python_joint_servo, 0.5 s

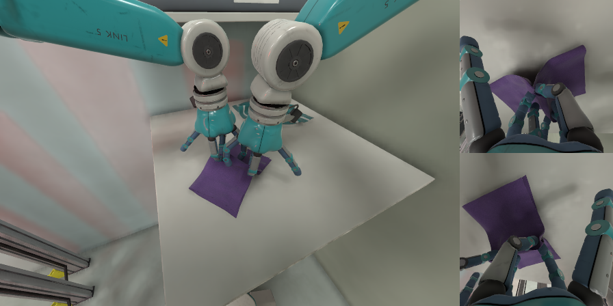R joints 88 32 -108 104 -100 51 109, 386 -81 46, 3 8 -100, -96 29 -1, 2, tips 0 -5 122, 96 0 109, 0 10 123, -50 0 123. L joints 75 16 -85 76 -100 70 58, 434 -16 46, -2 -9 -100, 96 -29 1, 1, tips 0 5 121, 96 0 109, 0 -9 122, -46 0 124. Torso joints 496. Base. Head -6 42. Camera 160 -9 296, 74 -8 -67, -10 -99 0
right.servo_j([1.530, 0.561, -1.877, 1.809, -1.748, 0.893, 1.905])
right.gripper.move(0.002)
right.move_thumb(0.000, -0.005, 0.122)
right.move_index(0.096, 0.000, 0.109)
right.move_middle(0.000, 0.010, 0.123)
right.move_ring(-0.050, 0.000, 0.123)
left.servo_j([1.312, 0.273, -1.479, 1.322, -1.744, 1.219, 1.015])
left.gripper.move(0.001)
left.move_thumb(0.000, 0.005, 0.121)
left.move_index(0.096, 0.000, 0.109)
left.move_middle(0.000, -0.009, 0.122)
left.move_ring(-0.046, 0.000, 0.124)
torso.move(0.496)
base.move(0.000, 0.000, 0.000)
head.move(-0.104, 0.734)

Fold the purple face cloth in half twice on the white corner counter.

right.servo_j([1.546, 0.576, -1.863, 1.829, -1.729, 0.907, 1.908])
right.gripper.move(0.000)
right.move_thumb(0.000, 0.001, 0.118)
right.move_index(0.096, 0.000, 0.108)
right.move_middle(0.000, 0.000, 0.117)
right.move_ring(-0.051, 0.000, 0.124)
left.servo_j([1.327, 0.284, -1.468, 1.340, -1.731, 1.236, 1.021])
left.gripper.move(0.000)
left.move_thumb(0.000, 0.000, 0.118)
left.move_middle(0.000, 0.001, 0.117)
